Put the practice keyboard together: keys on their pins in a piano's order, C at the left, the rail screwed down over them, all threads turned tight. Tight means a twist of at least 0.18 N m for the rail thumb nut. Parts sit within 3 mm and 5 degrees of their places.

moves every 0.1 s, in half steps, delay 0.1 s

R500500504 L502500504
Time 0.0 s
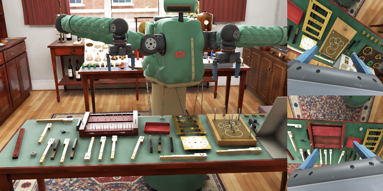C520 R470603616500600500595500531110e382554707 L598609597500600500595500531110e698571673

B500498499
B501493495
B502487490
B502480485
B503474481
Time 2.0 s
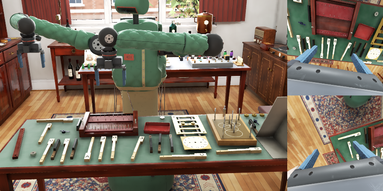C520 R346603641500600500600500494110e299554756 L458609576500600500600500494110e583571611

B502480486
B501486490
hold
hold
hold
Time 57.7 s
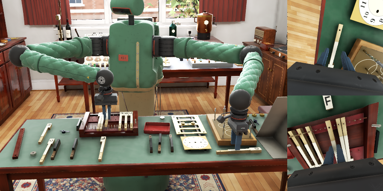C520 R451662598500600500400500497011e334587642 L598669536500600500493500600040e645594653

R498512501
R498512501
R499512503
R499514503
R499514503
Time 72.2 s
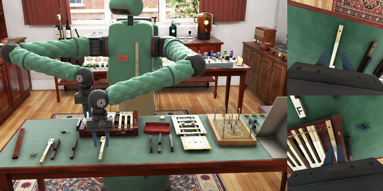C520 R427659597500600500400500496011e318586658 L452669541500600500400500498040e561592604

R504512503 L503500501
R504512503
R501512502
R501512502
R501512502
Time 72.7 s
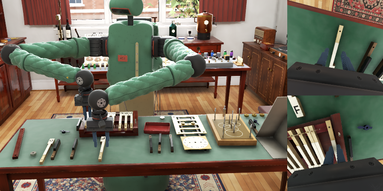C520 R427663598500600500400500496011e318588658 L452669541500600500400500498040e561592604

R503512501498500501500
R503508501
hold
hold
L502512504500500500482
L502522504
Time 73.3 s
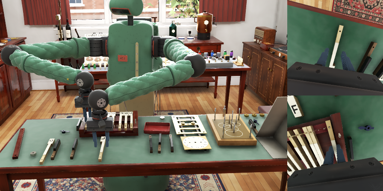C520 R427664597500600499400500496011e318589657 L452669541500600500400500498040e561592604

L504526503
L503520501
hold
hold
R502502504500500500510 L501500502500500500478
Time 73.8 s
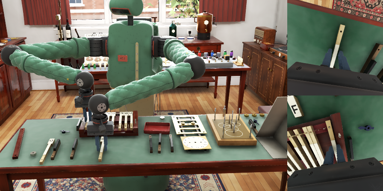C520 R427664597500600500400500496011e318589657 L452674541500600500400500498022e560595604

R502502504500500500506
hold
hold
R503500501
hold
hold
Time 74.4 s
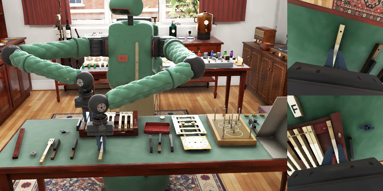C520 R427665598500600500400500496017e318589657 L452674541500600500400500498011e560595604

R501484502
R501468502500500500505 L504496503
R500460496 L504482503
R496466488 L503464501
R485472472 L502448504
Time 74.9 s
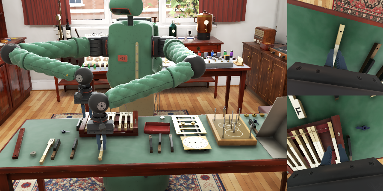C520 R426658597500600500400500496022e317587658 L452671541500600500400500498011e560594604

R474478450e506490495 L502440508
R465488428e513498486 L506444520
R457496410e516504483 L510454536
R448504392e520506478 L514466561
R444508385e529514469 L519476583501498502500
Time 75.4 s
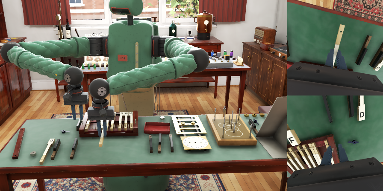C520 R417654578500600500400500496022e318585657 L453658546500600500400500498011e564586605

R443510383498498501500e535514464 L523480605
R447514395e537518463 L528492623502498499500
R453520410e534522466 L528498632
R463526425e536520465 L527498630
R476536449 L525504618
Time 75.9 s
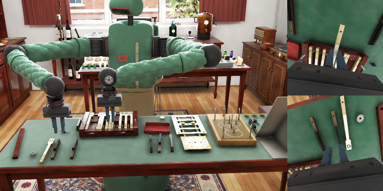C520 R402658550500600500400500495022e324588651 L460654576500600499400500496011e579582609

R486538469 L521506600
R492532484 L518510581503498501500
R500522496 L515514562
R503510501 L509520538e500508500
L504522521
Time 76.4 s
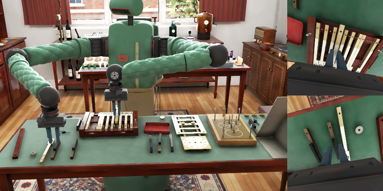C520 R399666544500600500400500495022e328592648 L465656598500600500400500495011e588583612

L502516508
L502510504
hold
hold
hold
hold
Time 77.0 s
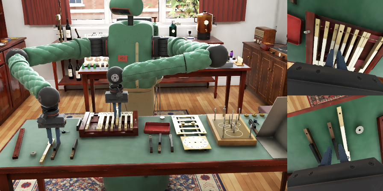C520 R399666544500600500400500495022e328592648 L465659599500600500400500495011e589583612

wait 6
L502502504
L502504504
L501508502497500499500
L501510502
L501512502
L501512502
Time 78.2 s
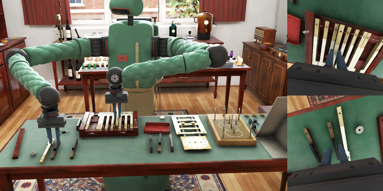C520 R399666544500600500400500495022e328592648 L465660599500600499400500495011e588584612

L501512502
L501512502
L504512503
L504512503
L502514504
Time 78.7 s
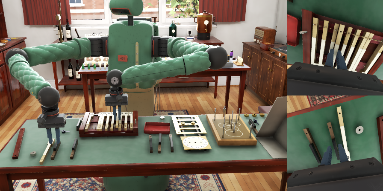C520 R399666544500600500400500495022e328592648 L465663599500600500400500495011e588585612

L501512502
L501500502500500500500
hold
hold
hold
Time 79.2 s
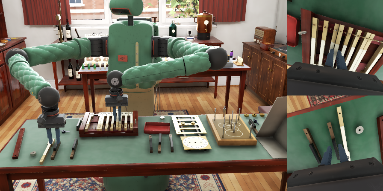C520 R399666544500600500400500495022e328592648 L464664599500600500400500495011e588586612

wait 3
L502500504
L502498504497502499500
L502494504493502499500
L502490504491500500500
L501492502491500500500
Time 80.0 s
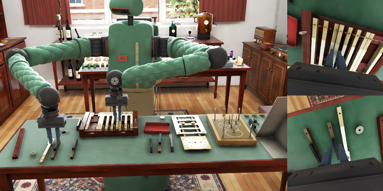C520 R399666544500600500400500495022e327592648 L465664599500600497400500496011e588585612

L501494502494500501500
hold
hold
hold
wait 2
L501504502
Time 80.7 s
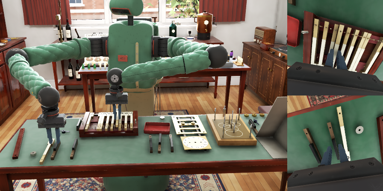C520 R399666544500600500400500495022e328592648 L464662599500600493400500496011e588584612

L501508502
L501512502
L503512501500502500500
L501512502
L501512502
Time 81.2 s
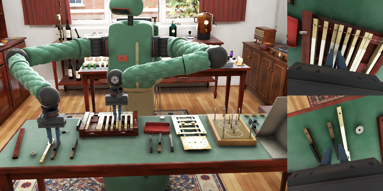C520 R399666544500600500400500495022e328592648 L464664599500600493400500496011e588585612

hold
hold
R504508503e512504489
R504518503500498500500e514506488
R503528501
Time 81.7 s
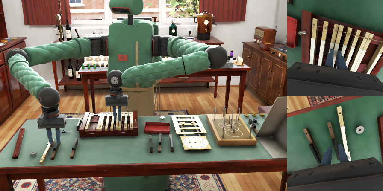C520 R399667544500600499400500495022e328592648 L464664599500600493400500496011e588585611

R502536504
R503524501
R501514502
R501506502
hold
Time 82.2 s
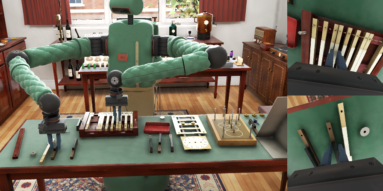C520 R399673544500600500400500494022e328595647 L464665599500600493400500496011e587585611

R504500503500498500478 L502504504500500500510
L502504504500500500506
hold
R501500502
hold
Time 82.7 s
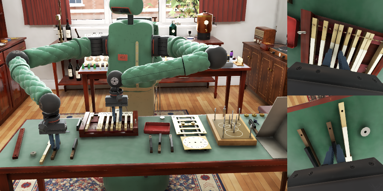C520 R399673544500600500400500493011e328595647 L464665599500600493400500496017e587585611

hold
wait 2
R501482502 L501484502
R501462502 L503470501500500500523
R504434503 L511462494
R505418506e510464493 L521466484
